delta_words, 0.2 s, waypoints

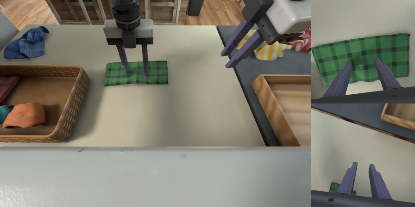R 209 239 289, 0 98 21, 17 21 -96, 30. L -73 342 348, -1 100 0, 100 1 4, 58. Base. Head 0 60. Camera 1145, 0 87 50, 100 0 0

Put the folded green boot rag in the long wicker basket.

L down 7 near 1 tipaway 0 B500500500
